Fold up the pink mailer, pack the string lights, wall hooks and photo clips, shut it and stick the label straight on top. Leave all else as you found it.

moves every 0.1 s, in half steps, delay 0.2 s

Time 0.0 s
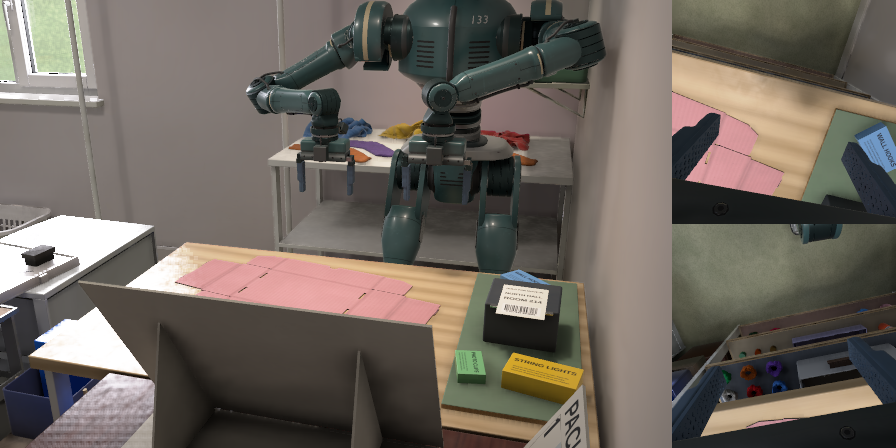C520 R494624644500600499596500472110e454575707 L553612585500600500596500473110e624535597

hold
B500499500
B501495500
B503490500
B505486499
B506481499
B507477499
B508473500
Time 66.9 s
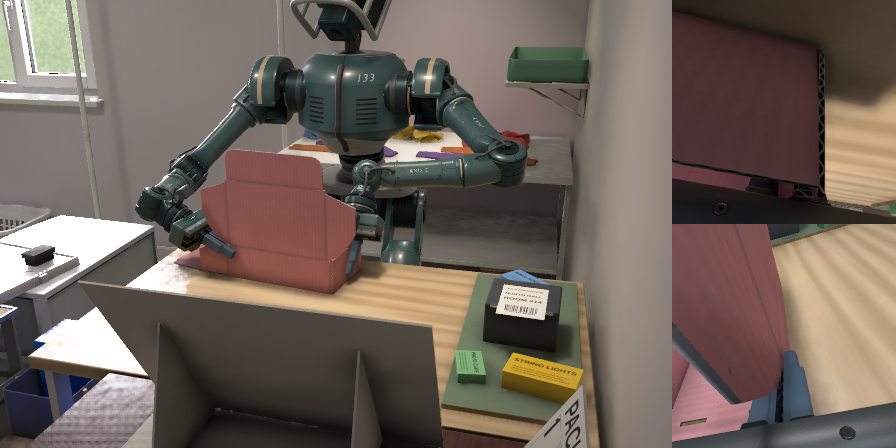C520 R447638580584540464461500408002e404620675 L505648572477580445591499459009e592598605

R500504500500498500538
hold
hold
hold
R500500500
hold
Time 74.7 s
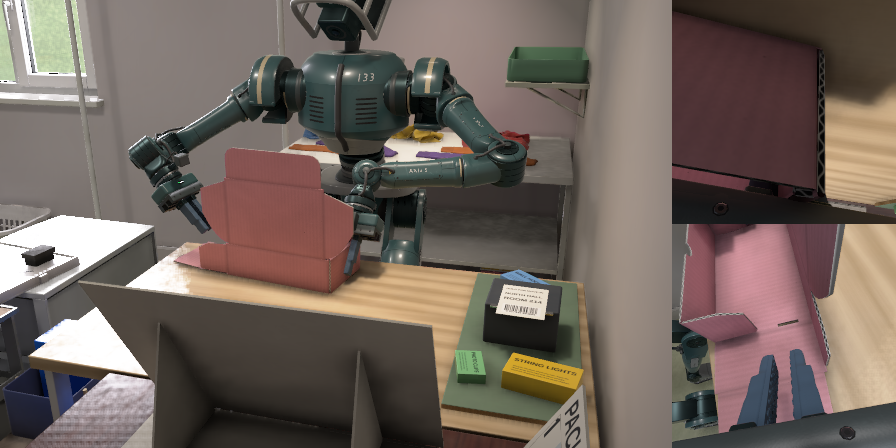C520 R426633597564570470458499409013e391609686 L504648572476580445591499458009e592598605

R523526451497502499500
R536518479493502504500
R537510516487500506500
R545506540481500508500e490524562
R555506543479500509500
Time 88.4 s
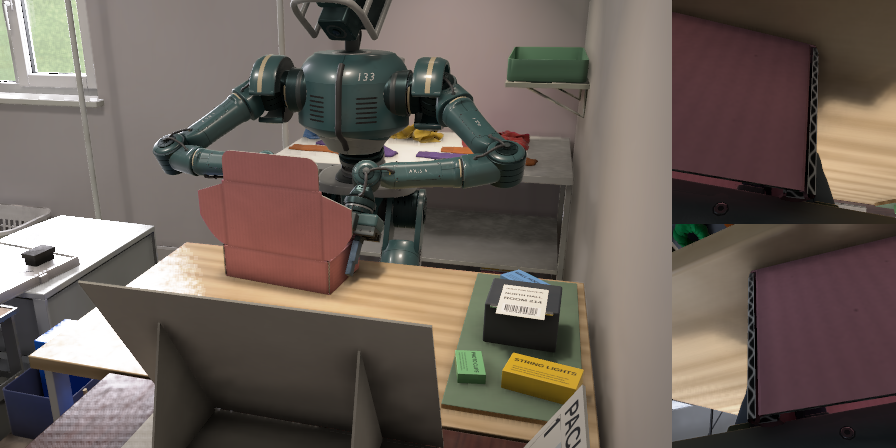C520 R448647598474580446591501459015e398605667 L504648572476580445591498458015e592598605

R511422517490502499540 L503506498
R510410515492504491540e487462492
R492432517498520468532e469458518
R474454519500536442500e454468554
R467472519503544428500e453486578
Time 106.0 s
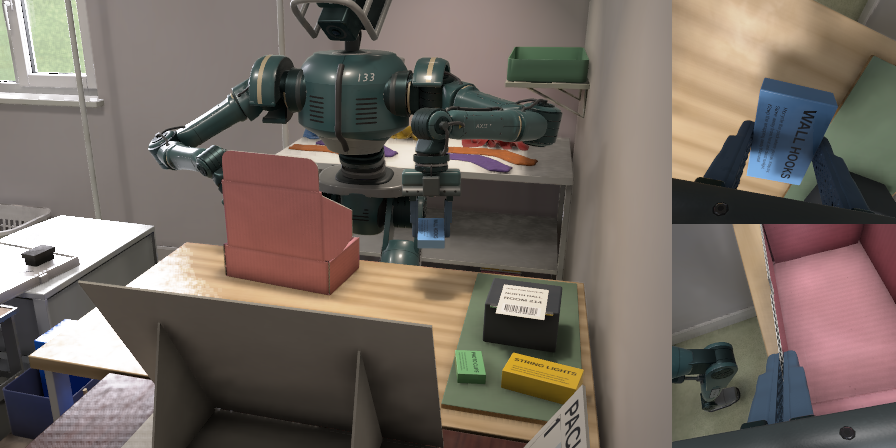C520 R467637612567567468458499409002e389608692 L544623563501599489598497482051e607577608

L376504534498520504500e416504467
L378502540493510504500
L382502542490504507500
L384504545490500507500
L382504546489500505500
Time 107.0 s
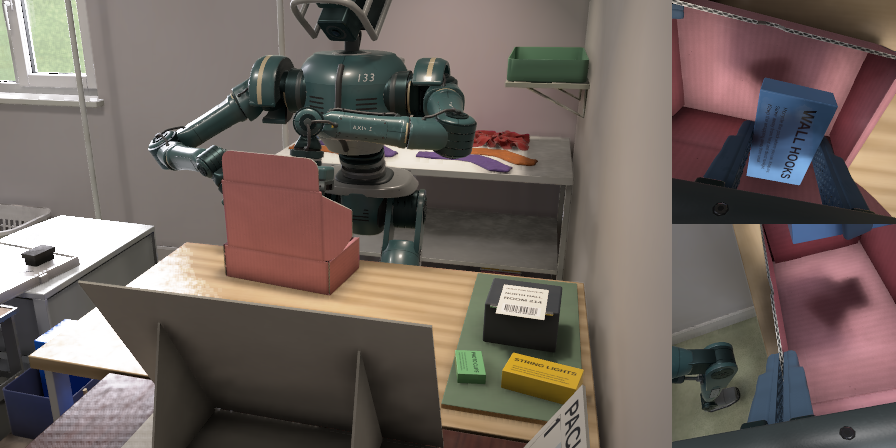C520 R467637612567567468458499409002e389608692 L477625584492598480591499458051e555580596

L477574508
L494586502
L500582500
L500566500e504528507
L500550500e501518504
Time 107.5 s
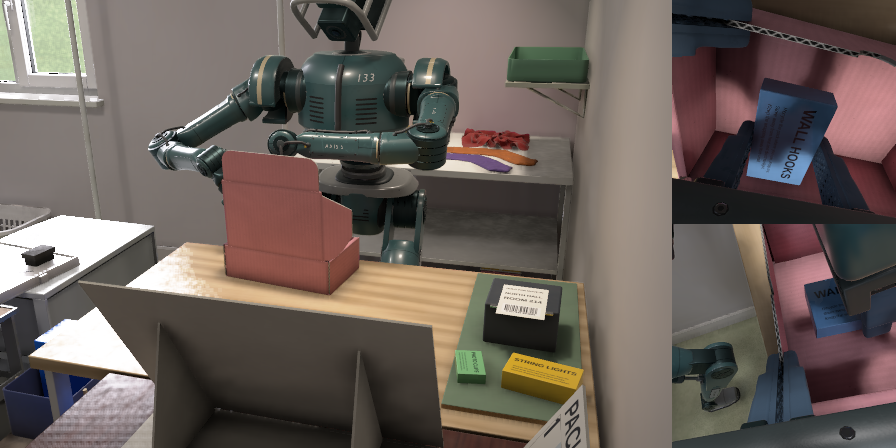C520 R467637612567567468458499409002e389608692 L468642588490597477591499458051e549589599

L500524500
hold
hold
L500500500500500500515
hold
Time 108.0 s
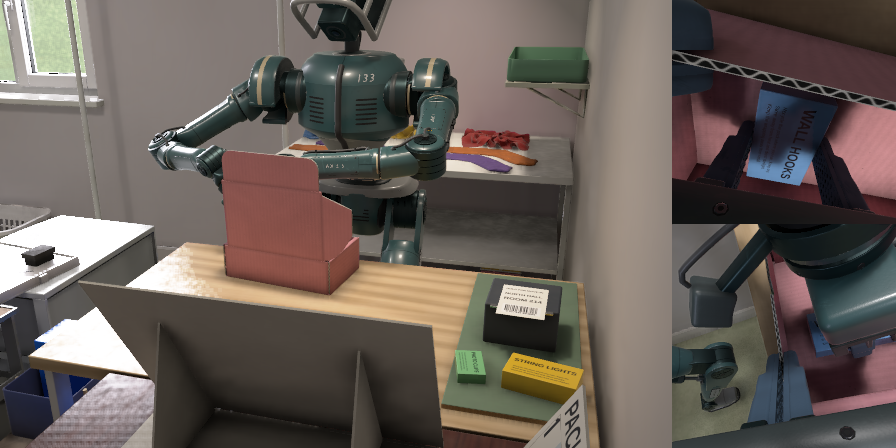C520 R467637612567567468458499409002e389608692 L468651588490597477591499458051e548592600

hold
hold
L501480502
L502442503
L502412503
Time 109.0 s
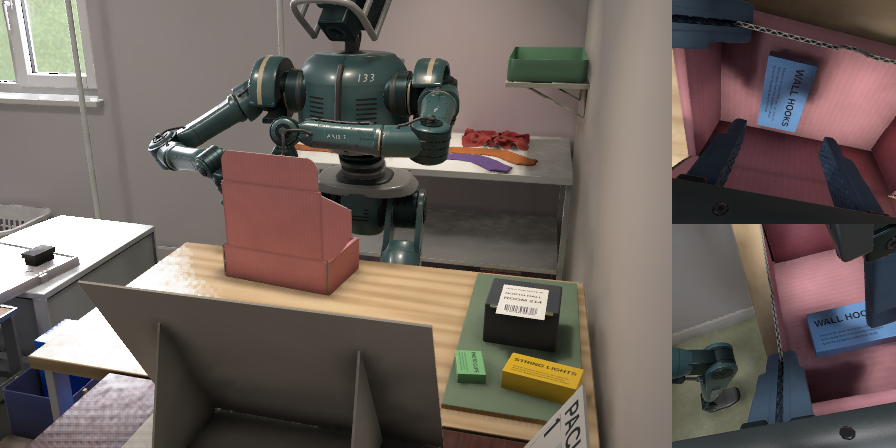C520 R466637611567567468457499410002e389608692 L470629588490597478590500457066e550583597

R466502455498516501500 L542488415510512493500
R465502454498518501500 L544492411510512493500
R465502454498518501500 L545492408510512493500
R465502454498516501500 L545492408510514493500
R470502462498512501500 L544492411510514493500
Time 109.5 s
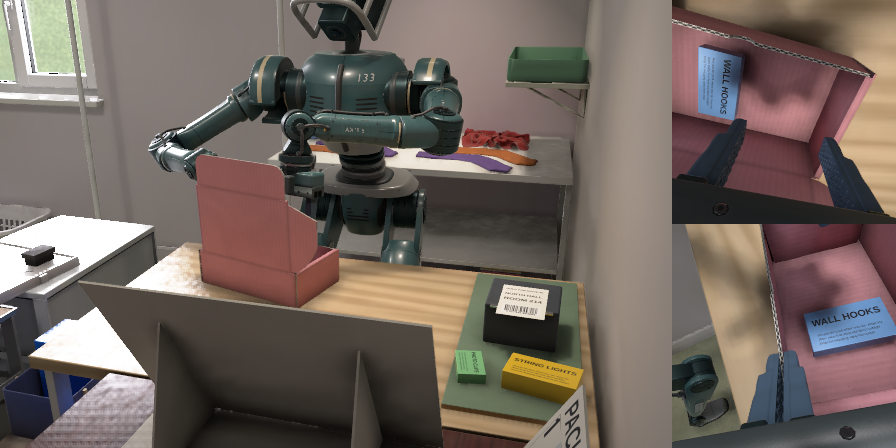C520 R457637600562567459445499416002e389608689 L480624567493599487586499449066e555578596

L543492412510512493500
R494502494 L533492430508510495500
L517496465
hold
R499502498
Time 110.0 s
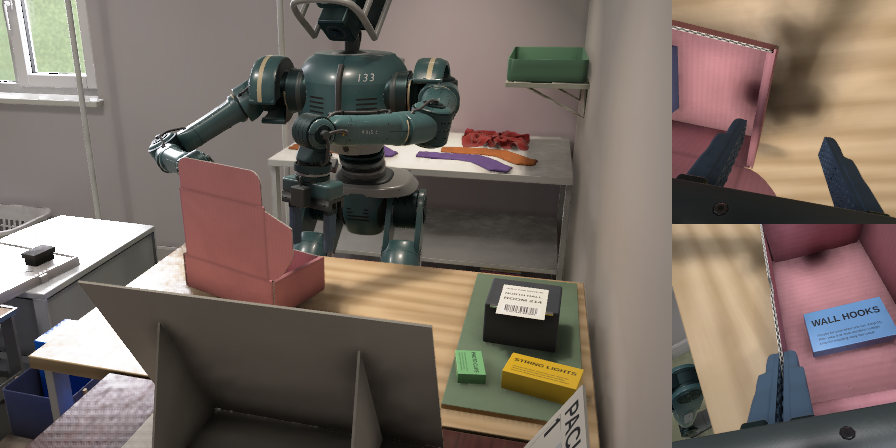C520 R453637594559567455440499420002e390608687 L490622546497600497580501440066e549574597

L502500499
hold
R502502499 L503500501 B500501499
L506500501500498500500 B501501497
R506502498498498501500 L508502502 B501502495
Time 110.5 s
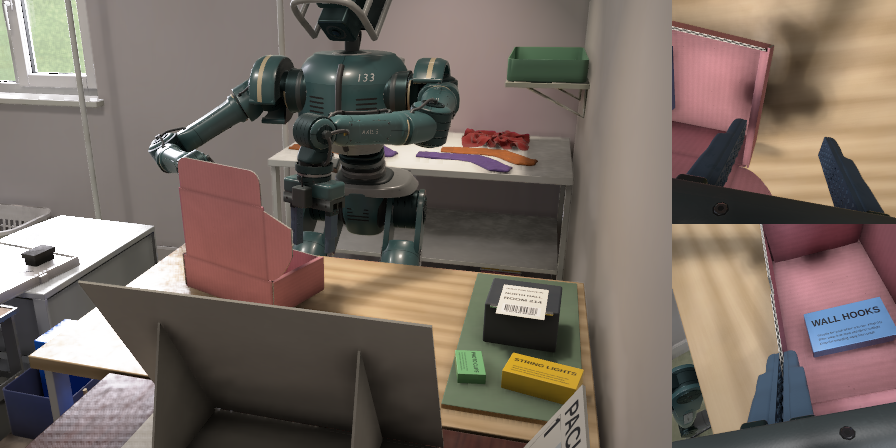C520 R453637594559567455440499420002e390608687 L490622546497600496580500440066e549574597

R508502497 L510502501500498500500 B501503493
R508502497500496500500 L513500501500496500500 B501503491
R511502498500496500500 L516500502500494500500 B502504490
R511502498500494500500 L517500503 B502504488
R512502497498494501500 L521500503500496500500 B503505486
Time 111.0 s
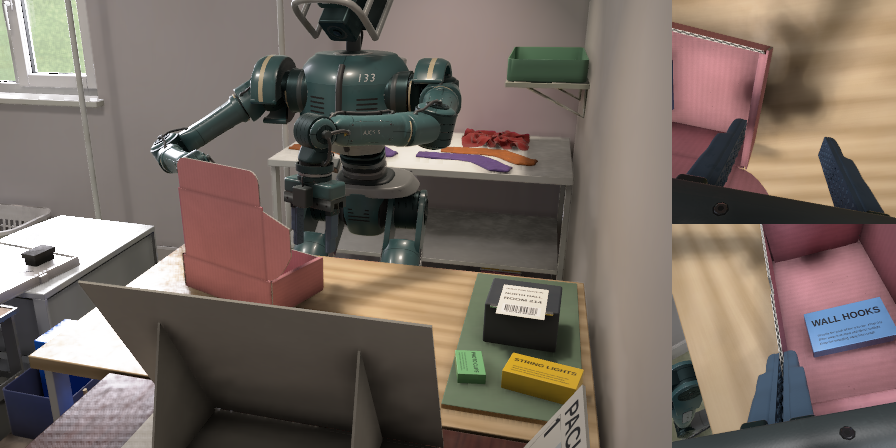C520 R453637594559567455440499420002e391609687 L491622546497600496580500440066e551574595

R514502496498494501500 L522500505500494500500 B503506485
R514502496500494500500 L525500505500492500500 B503507484
R516502495500492500500 L527502504500492500500 B503507483
R518502495498492501500 L529500505500492500500e533498495 B503507481
R520502494498492501500 L530500506502492499500e534498497 B504507480
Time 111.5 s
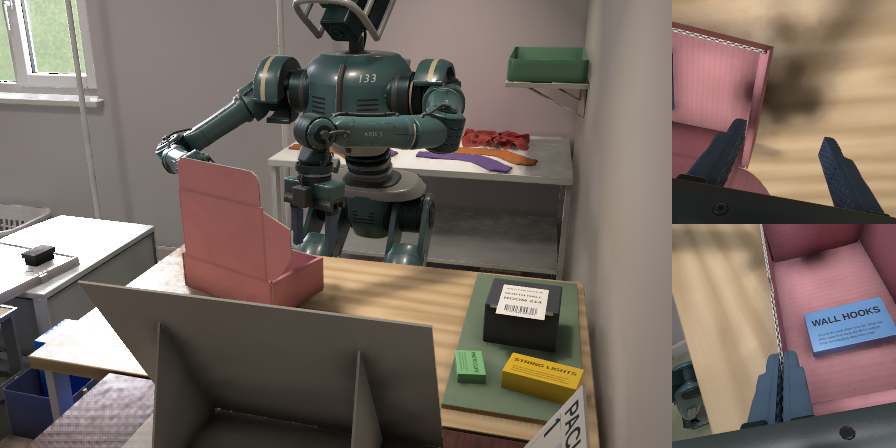C520 R453637594559567455440499420002e395610689 L491622546497600495580500440066e555576588

R520502494500492500500 L532498505500492500500e533498495 B504508479
R520502494500492500500 L532502505500492500500 B504509478
R520502494500490500500 L535502506500492500500 B504509478
R523502495499490498500 L536500507502490499500 B505509477
R524502494499490498500 L536500507502490499500 B505509476
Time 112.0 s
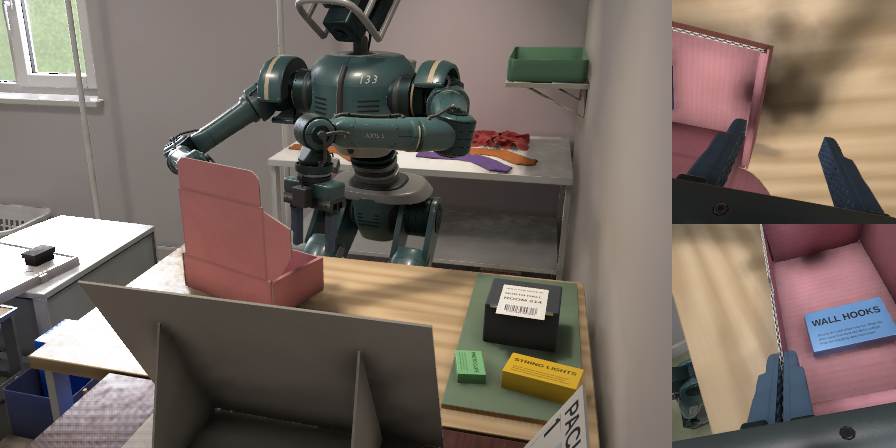C520 R453637594559567455440499420002e399610690 L491622546497600495580500440066e559575582

R524502494498490501500 L538500506500490500500 B505509475
R524502494497490499500 L539500508500490500500 B504509475
R523502492499490498500 L539500508500490500500 B504510475
R523502492500490500500 L538500506501490502500 B505510475
R524502494500490500500 L539500505501490502500 B505510475
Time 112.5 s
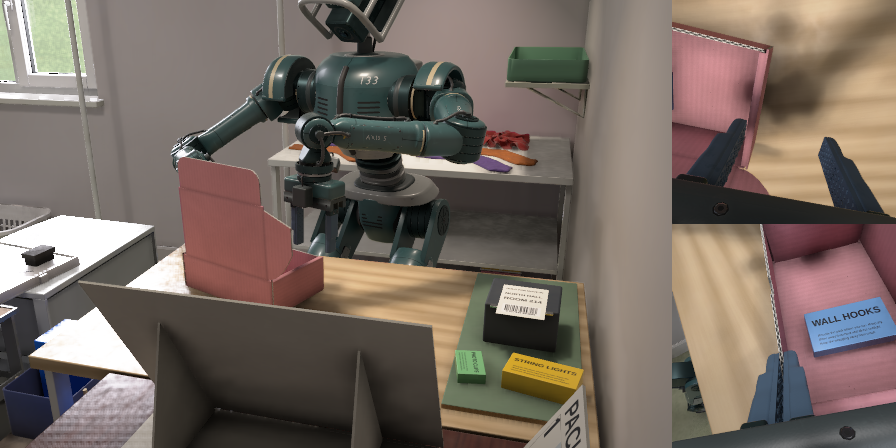C520 R453637594559567455440498420002e403611691 L491622546497600496580499440066e562576574

R524502494499490498500 L538502506502490499500 B505509475
R524502494499490498500 L539500508502490499500 B505509475
R524502494500490500500 L536500507500490500500 B505509476
R522502493500492500500 L535500506500490500500 B504510476
R522502493499492498500 L535502506500492500500 B504509476
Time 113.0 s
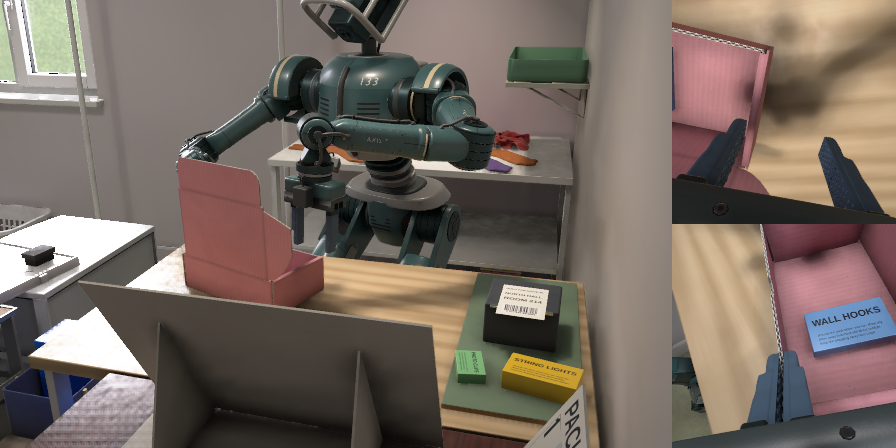C520 R453637594559567455440499420002e409612692 L490622546497600496580500440066e564578565

R522502493497492499500 L535500506500492500500 B504509477
R521502496497490499500 L533500507500492500500 B504508478
R520502494500492500500 L532500505502492499500e532490501 B504508479
R518502495500492500500 L529500505502492499500e527494501 B504508480
R517502496499492498500 L528500506500492500500e530498502 B504507481
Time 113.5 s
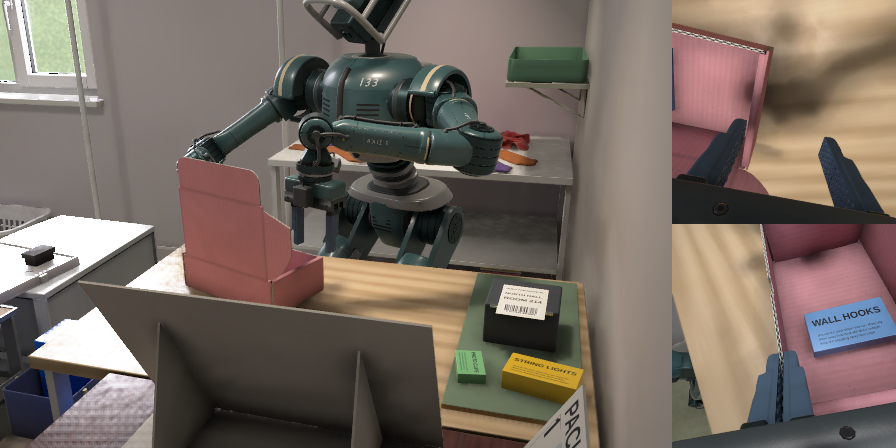C520 R453637594558567455440498420002e414613692 L491622546497600496580500439066e566577556

R516502495500494500500 L528502506500492500500 B503507483
R516502495500494500500 L524500503499494498500 B503506484
R514502496499494498500 L521498503500494500500 B503506485
R512502497 L521500503500494500500 B503505487
R511502495498496501500 L518500502 B502505488
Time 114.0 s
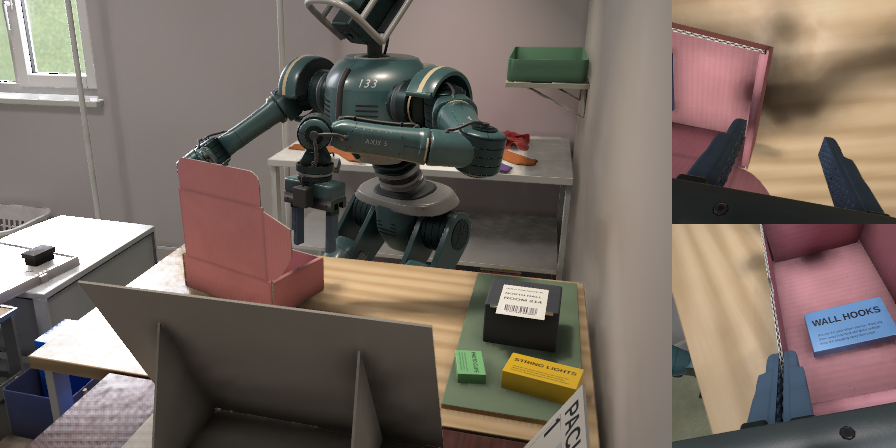C520 R453637594559567455440499420002e417613692 L490622546497600496580500440066e566577551

R509502496498496501500 L516500502500496500500 B501504490
R508502497499496498500 L511500502 B501503492
R506502498 L510502501500498500500 B501502493
R506502498499498498500 L507502503502498499500 B501502495
L506500501 B501501497
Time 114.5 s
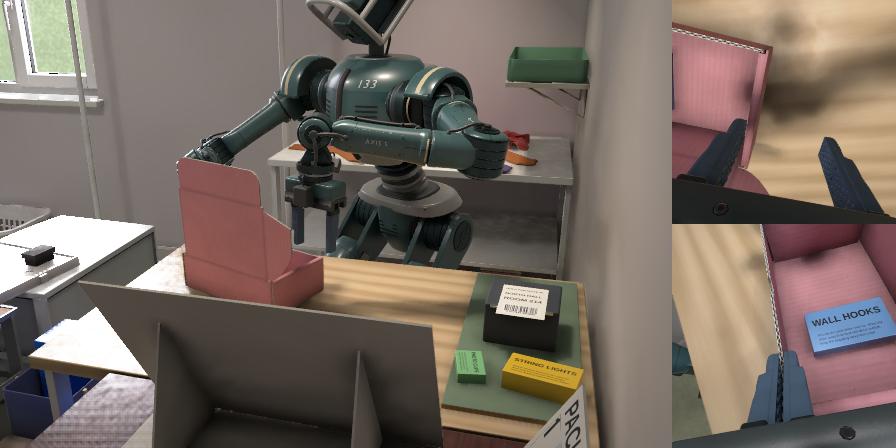C520 R453637594559567455440499420002e419613693 L490621546497600496580500440066e567577547

hold
hold
hold
R500500500500500500500 L535502470
L569504438498496501500
L592504414495488503500
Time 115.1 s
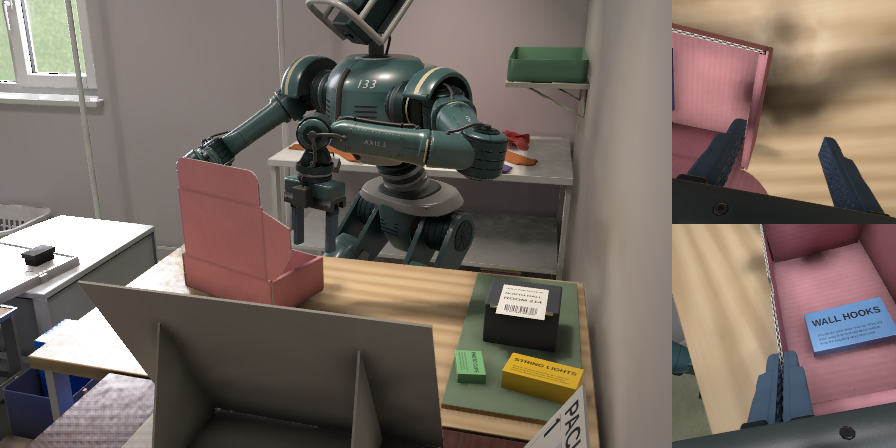C520 R453637594559567454440499420002e419613693 L491622546497600496580500439066e568577547

L591502409492482503500
L596500401489474502500
L601502395488468503500
L598502398487468506500
L594502402487468506500
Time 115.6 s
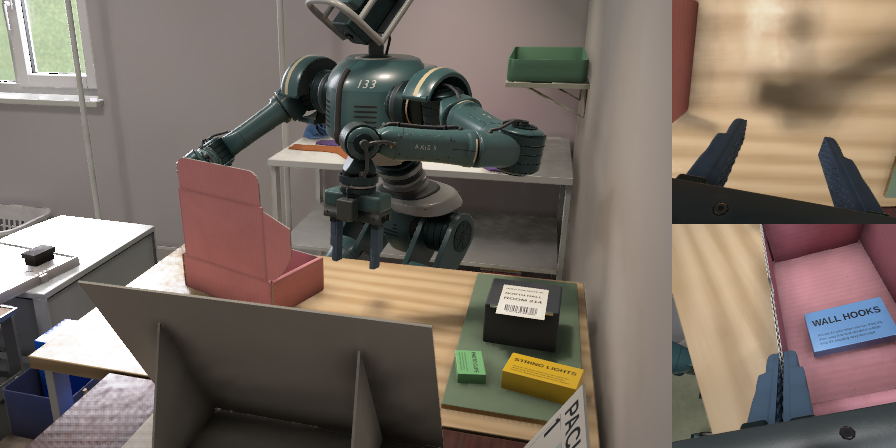C520 R453637594559567455440499420002e419613693 L515622522496599490588499453066e589576552

L592502404488468503500
L589504406488470503500
L582512413489472502500
L572524427492478503500
L557544441494484502500
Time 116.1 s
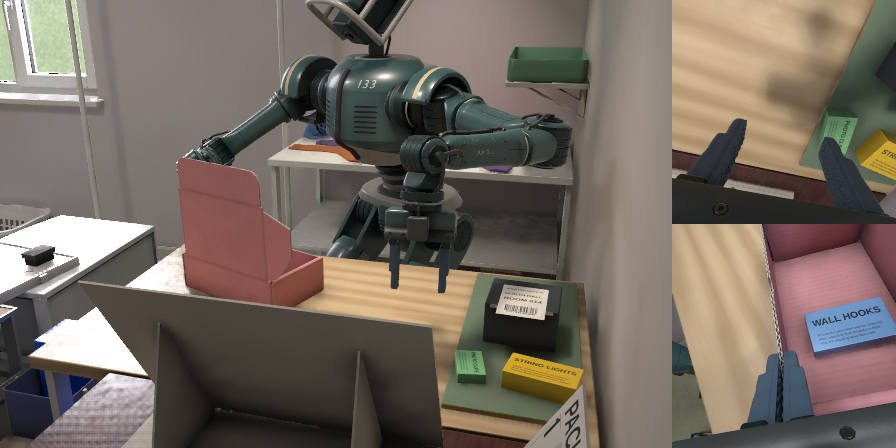C520 R453637594559567455440499420002e419613693 L537623498496598479597499477066e598575556

L544560454496492501500e502500499
L532574465e493504497
L526572471
L516550485500500500500
hold
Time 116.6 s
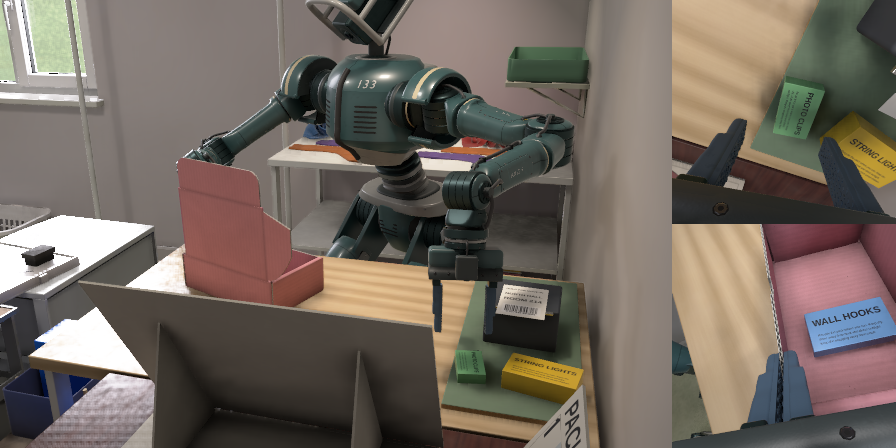C520 R453637594559567455440499420002e419613693 L552637483497597475599500489066e598576556

L498500501
hold
L500502500500500500497
L501514502500500500496
L501526502500498500500
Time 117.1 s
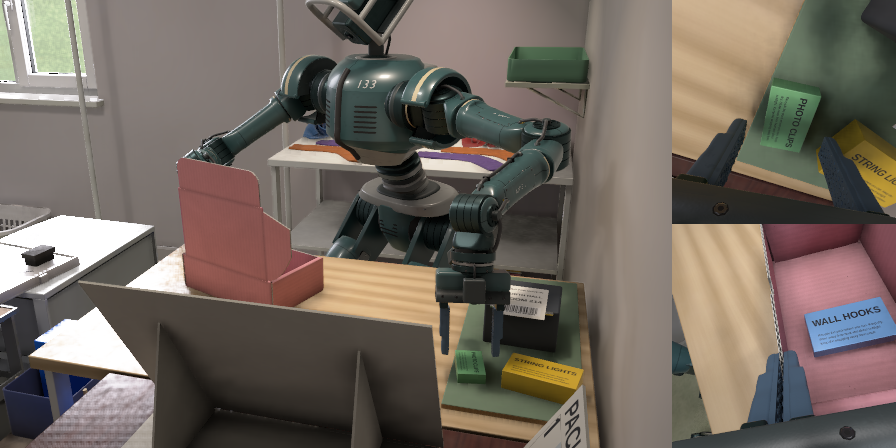C520 R453637594559567455440499420002e419613693 L553642481497597474599500489066e598577556

L501534504
L502532503
L501520502
L501508502500500500497
L500500500
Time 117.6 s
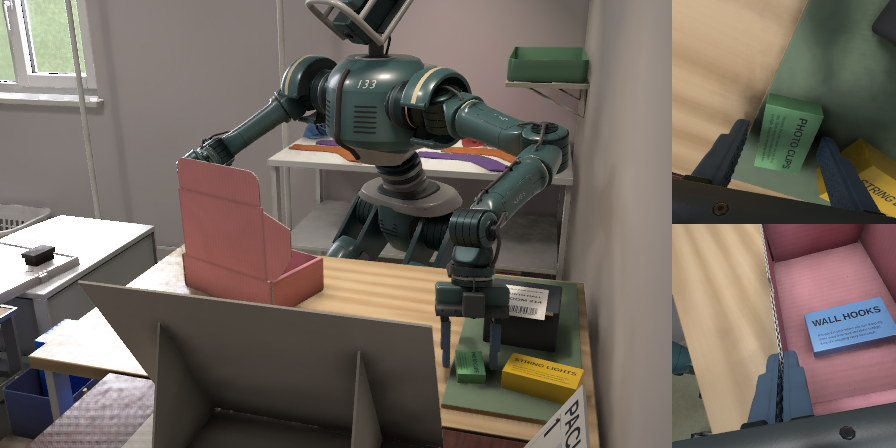C520 R453637594559567455440499420002e419613693 L554649482498597474600500490062e597578556

L500498500500500500497
hold
L500500500500500500497
hold
L500500500500500500497
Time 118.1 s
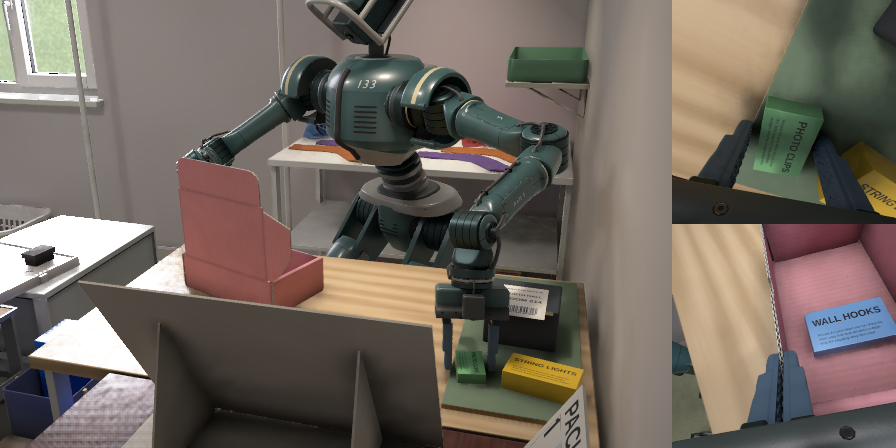C520 R453637594559567455440499420002e419613693 L553649482498597474600500490053e597578556

hold
L500500500500500500497
hold
L500500500500500500497
hold
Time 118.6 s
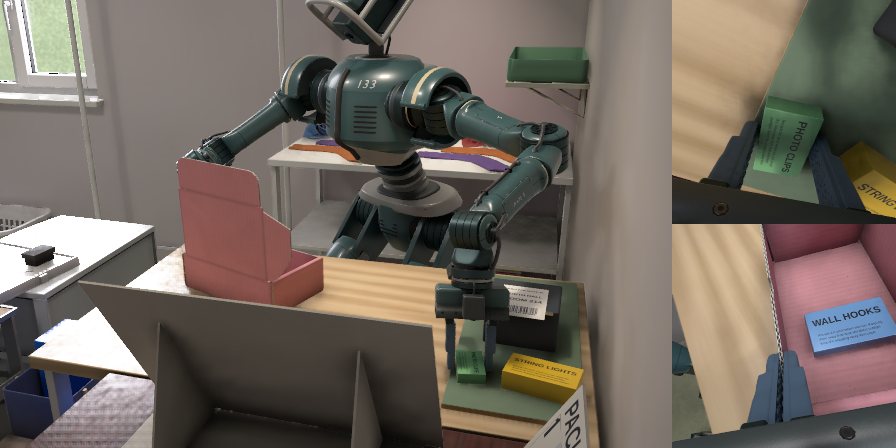C520 R453637594559567455440499420002e419613693 L554649482498597474600500490047e597578556

L500500500500500500497
hold
L500500500500500500497
hold
L500488500
L500450500
L500412500
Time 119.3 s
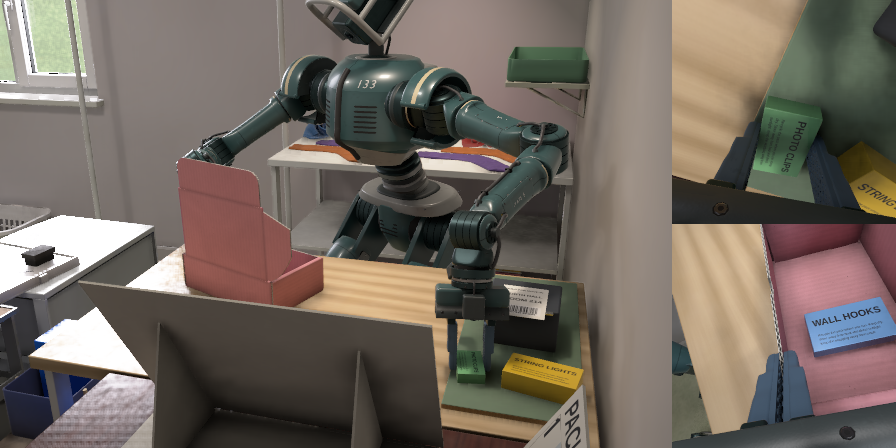C520 R453637594559567455440499420002e419613693 L554649482498597474600500490041e597578556

L500396500
L493404507500502500500
L473426528503508498500
L450454552505516497500
L425480575508522497500
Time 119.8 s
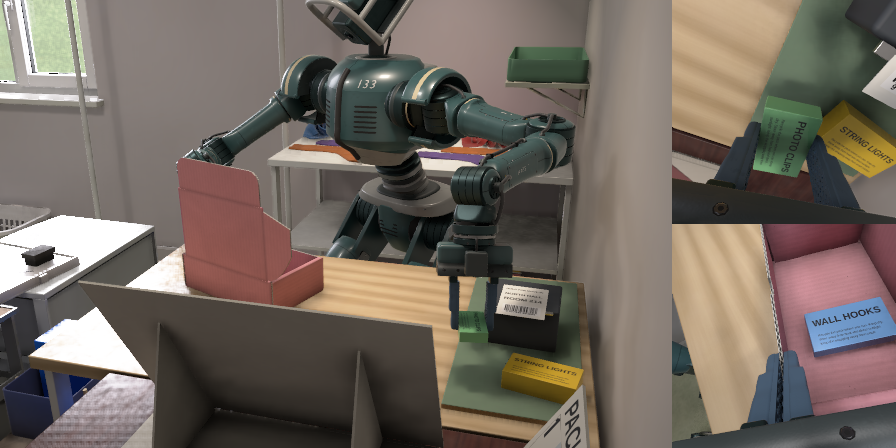C520 R453637594559567455440499420002e419613693 L553628483497597474599500490041e600575557

L409494591511526498500
L402502598512530497500
L404502599511530495500
L403502600511530495500e460500479
L404502599512530497500
